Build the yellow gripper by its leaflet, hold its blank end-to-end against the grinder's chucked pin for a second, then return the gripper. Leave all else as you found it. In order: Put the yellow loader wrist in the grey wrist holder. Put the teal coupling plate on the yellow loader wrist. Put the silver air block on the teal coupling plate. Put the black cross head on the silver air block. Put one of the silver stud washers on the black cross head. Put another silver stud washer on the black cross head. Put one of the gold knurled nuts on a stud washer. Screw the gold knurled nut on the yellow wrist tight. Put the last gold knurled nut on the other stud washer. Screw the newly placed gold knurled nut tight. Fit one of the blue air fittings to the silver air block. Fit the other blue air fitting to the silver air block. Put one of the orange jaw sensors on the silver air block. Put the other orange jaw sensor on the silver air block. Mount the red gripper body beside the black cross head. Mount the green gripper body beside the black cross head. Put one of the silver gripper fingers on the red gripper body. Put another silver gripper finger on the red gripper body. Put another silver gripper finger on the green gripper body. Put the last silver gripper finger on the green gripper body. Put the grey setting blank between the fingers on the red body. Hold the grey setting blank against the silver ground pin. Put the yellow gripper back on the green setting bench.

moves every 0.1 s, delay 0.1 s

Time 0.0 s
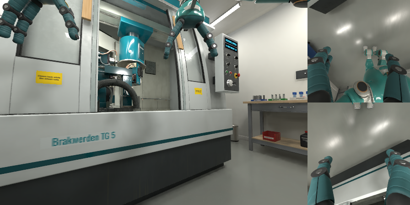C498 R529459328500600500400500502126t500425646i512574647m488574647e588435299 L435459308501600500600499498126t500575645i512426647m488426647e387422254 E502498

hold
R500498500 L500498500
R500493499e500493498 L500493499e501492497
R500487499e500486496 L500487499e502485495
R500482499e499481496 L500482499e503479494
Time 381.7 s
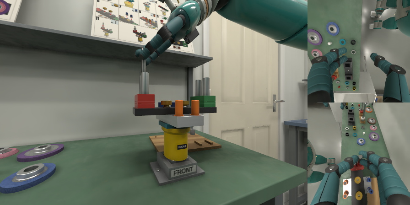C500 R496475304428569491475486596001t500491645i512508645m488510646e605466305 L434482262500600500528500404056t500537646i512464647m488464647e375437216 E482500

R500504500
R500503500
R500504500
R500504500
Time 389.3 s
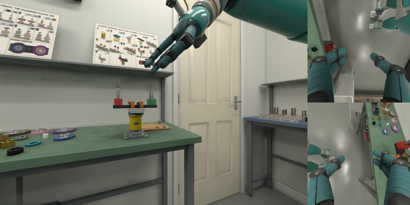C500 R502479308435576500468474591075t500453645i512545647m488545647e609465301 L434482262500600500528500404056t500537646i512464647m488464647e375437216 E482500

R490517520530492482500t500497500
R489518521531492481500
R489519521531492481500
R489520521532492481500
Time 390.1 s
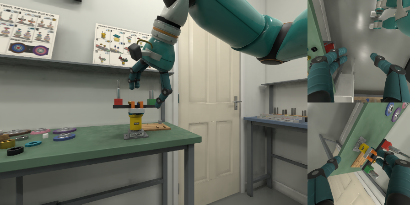C500 R494495328471573562425442534086t500448645i512551647m488551647e582463316 L434482262500600500528500404056t500537646i512464647m488464647e375437216 E482500

R490521522531491482500
R491522522532491481500e478510506
R491522522532491481500e477511504
R490521522531491482500e480513503
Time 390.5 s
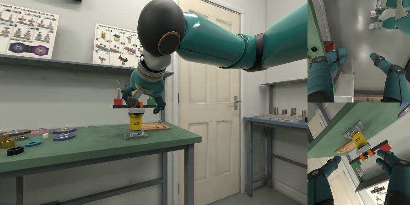C500 R490503339478545587409458499086t500448645i512551647m488551647e571467319 L434482262500600500528500404056t500537646i512464647m488464647e375437216 E482500

R491521522530492482500e483514503
R493520520528492483500e486512502
R494517518525493486500
R495511513518495490500
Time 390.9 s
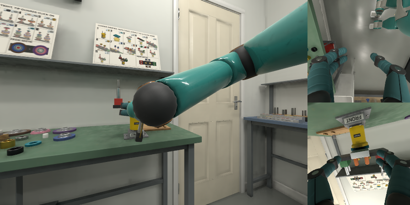C500 R486511349474507596404492474086t500448645i512551647m488551647e562474321 L434482262500600500528500404056t500537646i512464647m488464647e375437216 E482500

R497507507510497494500
R499503503504498497500
R500501501
R500500500500500500500
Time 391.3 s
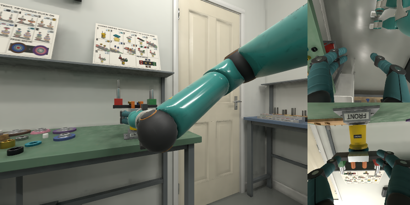C500 R485513351471500596404500471086t500448645i512551647m488551647e561475321 L434482262500600500528500404056t500537646i512464647m488464647e375437216 E482500

hold
hold
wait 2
R499500503
R498500506
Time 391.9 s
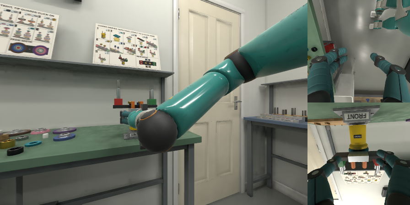C500 R485513351471500596404500471086t500448645i512551647m488551647e561475321 L434482262500600500528500404056t500537646i512464647m488464647e375437216 E482500

R498500510
R497500515500499500500
R495501519e501496500
R493501522500499500500e499496500
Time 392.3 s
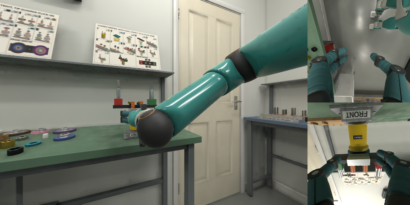C500 R483513356470500595405500470086t500448645i512551647m488551647e561475321 L434482262500600500528500404056t500537646i512464647m488464647e375437216 E482500

R492500523e498497500
R493500523e498498500
R494499521
R495499517
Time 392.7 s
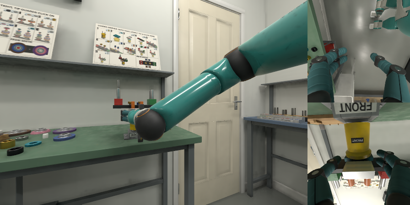C500 R480513366470500595405500470086t500448645i512551647m488551647e560474321 L434482262500600500528500404056t500537646i512464647m488464647e375437216 E482500

R496499511
R498499506
R499499503
hold
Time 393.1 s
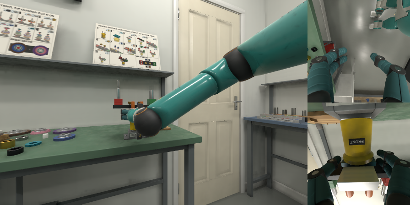C500 R479513371470500595405500470086t500448645i512551647m488551647e560474321 L434482262500600500528500404056t500537646i512464647m488464647e375437216 E482500

R500500500
hold
Rt500507500i500496500m500496500
Ri500495500m500495500
Ri500495500m500495500
Rt500502500i500495500m500495500
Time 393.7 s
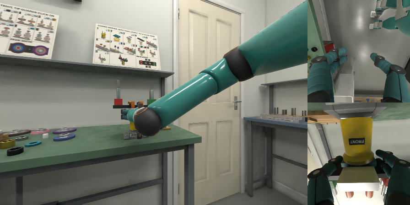C500 R479513371470500595405500470077t500453645i512547647m488547647e560474321 L434482262500600500528500404056t500537646i512464647m488464647e375437216 E482500

Ri500495500m500495500
Ri500495500m500495500
Rt500502500i500495500m500495500
Rt500504500i500495500m500495500
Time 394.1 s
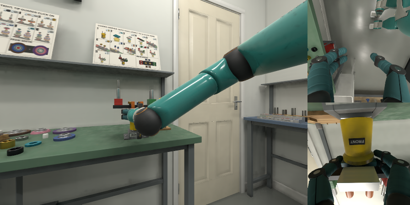C500 R479513371470500595405500470071t500454645i512542647m488542647e560474321 L434482262500600500528500404056t500537646i512464647m488464647e375437216 E482500

Rt500505500i500495500m500495500
Rt500505500i500499500m500495500
Rt500505500m500495500
Rt500499500i500501500m500495500
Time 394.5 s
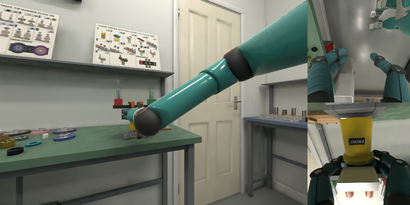C500 R479513371470500595405500470062t500459646i512539647m488536647e560474321 L434482262500600500528500404056t500537646i512464647m488464647e375437216 E482500

Rt500505500i500495500
Rt500518497i500485498m500487498
Rt500530493i500477496m500479495
Rt500532491i500476495m500476494
R500499500t500533490i500474494m500475493
R500496500
R500492500t500532491
R500488499
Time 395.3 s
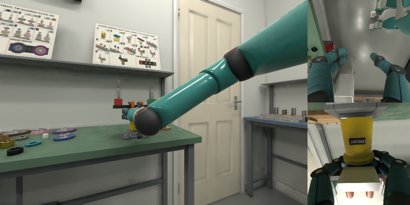C500 R479513371470501595405500470059t500461645i512538647m488535646e560474321 L434482262500600500528500404056t500537646i512464647m488464647e375437216 E482500

R500484499
R499480500
R499479500e501488499
R500480500e501487499
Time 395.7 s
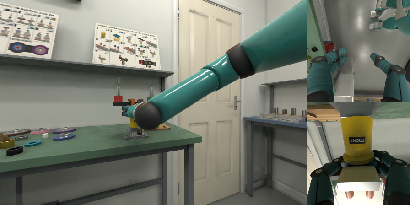C500 R479509371470501595405500470059t500461645i512538647m488535646e561471320 L434482262500600500528500404056t500537646i512464647m488464647e376437216 E482500

R500479500e502488499
R501476499e503487498
R501469497501500500500e506482497
R503471496504498497500e508482497
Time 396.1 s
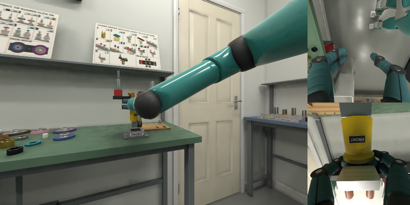C500 R479501371470501595405500470059t500461645i512538647m488535646e562466320 L434482262500600500528500404056t500537646i512464647m488464647e376437216 E482500

R504479494506496492500e509485497
R506482493508495488500e512485496
R506476492511495487500e514483495
R508479491511494486500e514481493
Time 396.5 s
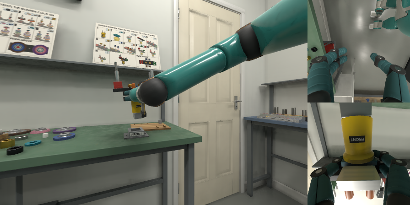C500 R480491369465496594407513466059t500461645i512538647m488535646e567458318 L434482262500600500528500404056t500537646i512464647m488464647e376437216 E482500

R507480491511494486500
R507477491511494486500
R507482491510494485500
R508478491511495486500
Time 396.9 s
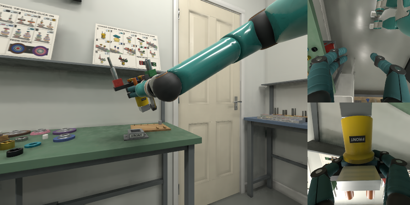C500 R483485365455490589416539462058t500462645i512539647m488536646e573452316 L434483262500600500528500404056t500537646i512464647m488464647e376437216 E482500

R508478491511494486500
R508479490511494486500
R508479491511494487500e518484486
R507478491510494487500
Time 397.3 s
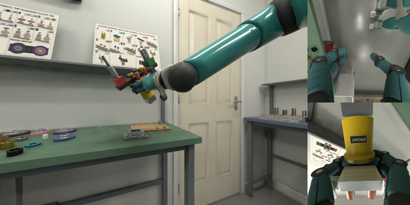C500 R487477361445487583431562464058t500463645i512540647m488537646e583446311 L434483262500600500528500404056t500537646i512464647m488464647e376437216 E482500

R507478491510495486500t500529492i500471494m500471494
R508476491511495486500
R508479491510494486500
R508478491510494486500t500527492i500469493m500469493e525497482
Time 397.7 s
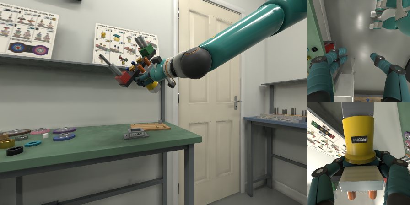C500 R490467357434488574452583471058t500465645i512542647m488539646e594438302 L434482262500600500528500404056t500537646i512464647m488464647e375437216 E482500

R507478491510494487500e526499482
R507478491510494487500e525502483
R508478491510494486500e523502482
R508478491510494486500e522502482
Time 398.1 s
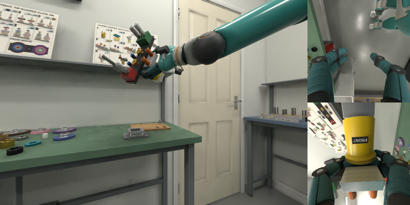C500 R492460353427491567470594480058t500465645i512542647m488539646e603438297 L434482262500600500528500404056t500537646i512464647m488464647e375437216 E482500

R508479491510494487500e519504484
R507480492509495489500e515503486
R505482493508496490500e511501489
R503487494505497493500e507500492
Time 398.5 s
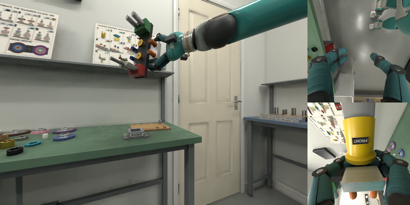C500 R496452349419498559494600495058t500465645i512542647m488539647e612440289 L434482262500600500528500404056t500537646i512464647m488464647e375437216 E482500

R502489496503498496500e504499495
hold
R501495499
hold
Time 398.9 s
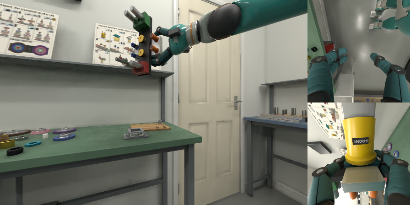C500 R497450348418500557500600500058t500466645i512543647m488540647e613440287 L434482262500600500528500404056t500537646i512464647m488464647e375437216 E482500

hold
hold
hold
hold
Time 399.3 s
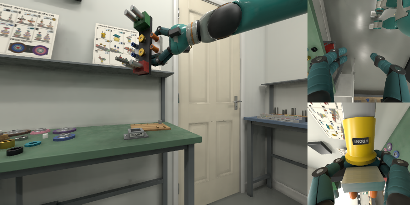C500 R497450348418500557500600499058t500466645i512543647m488540647e613440287 L434482262500600500528500404056t500537646i512464647m488464647e375437216 E482500

hold
B501500497
R500498499500500500500 B501498488
B501496475
B502494462
B502492452
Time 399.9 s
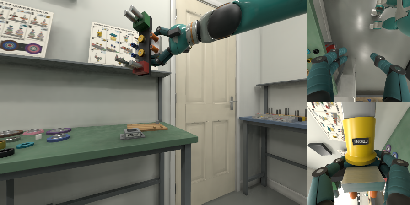C500 R496450348418500557500600500058t500466645i512543647m488540647e614440287 L434483262500600500528500404056t500537646i512464647m488464647e376437216 E482500

B502490443
R500497499 B503489435
B503488428
B503487424
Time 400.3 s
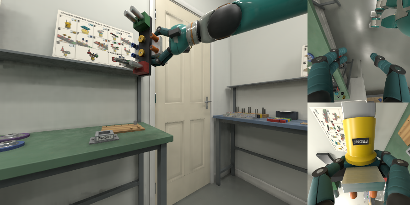C500 R497450348418500557500600500058t500466645i512543647m488540647e613440287 L434482262500600500528500404056t500537646i512464647m488464647e376437216 E482500

B503487422
Rt500525493i500467493m500467492 B503488423
B503488425
B503488430
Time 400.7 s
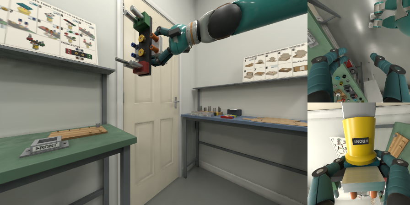C500 R497450348418500557500600500058t500466645i512543647m488540647e613440287 L434482262500600500528500404056t500537646i512464647m488464647e375437216 E482500

B503489436
B503491445
R499497499499500500500 B502493454
B501495465
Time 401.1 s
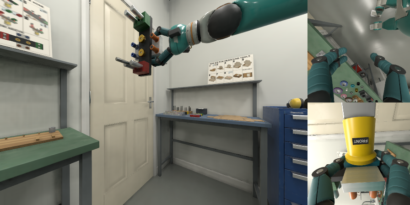C500 R497450348418500557500600500058t500466645i512542647m488540647e615440286 L434482262500600500528500404056t500537646i512464647m488464647e376437218 E482500

B501496477
B501498490
R500497499 B501499493
B501498486
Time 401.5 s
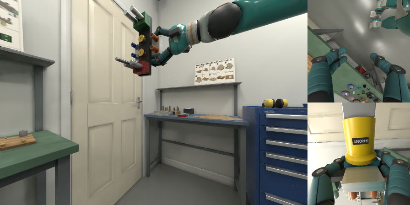C500 R497450348418501557500600499058t500466645i512542647m488540647e613440287 L434482262500600500528500404056t500537646i512464647m488464647e375437216 E482500

B501496474
B501494462
B502492451
B503490441
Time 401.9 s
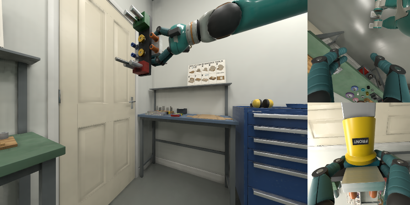C500 R497450348418501557501600499058t500466645i512542647m488540647e613439287 L434483262500600500528500404056t500537646i512464647m488464647e376437216 E482500

B503489434
B503489428
B503488424
B503488422
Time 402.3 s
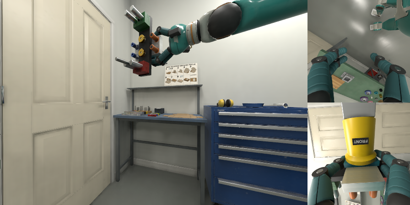C500 R497450348418501557500600499058t500466645i512542647m488540647e613440287 L434483262500600500528500404056t500537646i512464647m488464647e376437216 E482500

B503488423
B503488425
B503489428
B503490434
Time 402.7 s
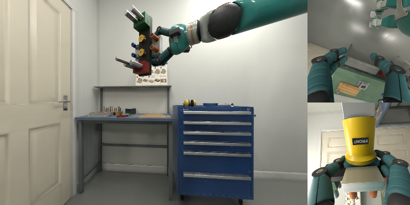C500 R497450348418501557500600499058t500466645i512542647m488540647e613440287 L434482262500600500528500404056t500537646i512464647m488464647e376437216 E482500

B502491442
B502492451
R499497498 B502494461
B501496473
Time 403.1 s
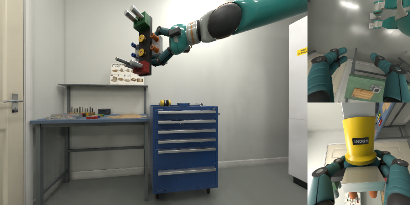C500 R497450348418501557500600499058t500466645i512542647m488540647e615440286 L434482262500600500528500404056t500537646i512464647m488464647e376437218 E482500

B501497485
B500499493
B500499490
B501497479
